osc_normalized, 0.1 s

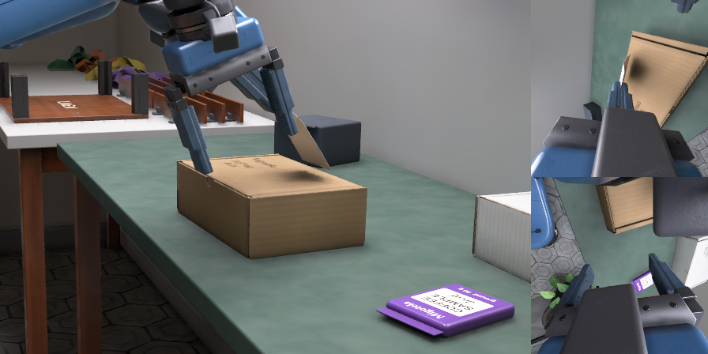R 456 -131 146, 33 8 -94, 91 21 34, 94. L 513 6 173, 72 18 -67, -65 -16 -74, 0. Base. Camera 286 -1024 300, 21 96 -21, 98 -21 2

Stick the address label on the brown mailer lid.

[0.000, 0.000, 0.000, 0.000, 0.000, 0.000, -1.00, 0.000, -0.002, -0.002, 0.000, 0.000, 0.000, 1.00, 0.000, 0.000, 0.000]
